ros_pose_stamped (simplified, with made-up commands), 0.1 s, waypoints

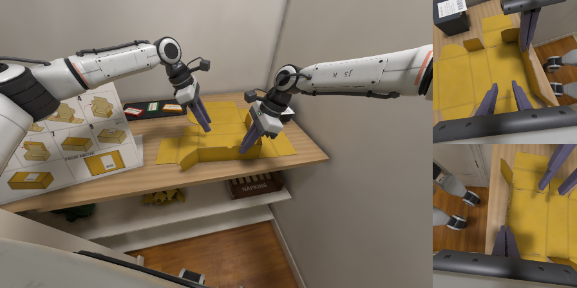R 517 3 911, -10 32 -94, 95 31 0, 2. L 573 150 956, 8 -37 -93, -97 -23 0, 40. Base. Head 13 45. Camera 149 18 1295, 69 16 -71, 22 -98 0
right_pose: {position: {x: 0.5171, y: 0.0033, z: 0.9113}, orientation: {x: -0.580, y: -0.796, z: -0.103, w: 0.138}}
right_gripper: {position: 0.0025}
left_pose: {position: {x: 0.5727, y: 0.1498, z: 0.9565}, orientation: {x: 0.770, y: -0.609, z: 0.148, w: 0.120}}
left_gripper: {position: 0.0400}
base: {forward: 0.0000, left: 0.0000, turn_left: 0.000}
head: {pan: 0.223, tilt: 0.788}

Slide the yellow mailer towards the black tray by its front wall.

right_pose: {position: {x: 0.5369, y: 0.0272, z: 0.9123}, orientation: {x: -0.614, y: -0.770, z: -0.109, w: 0.134}}
right_gripper: {position: 0.0003}
base: {forward: 0.0004, left: 0.0000, turn_left: 0.000}
head: {pan: 0.217, tilt: 0.787}
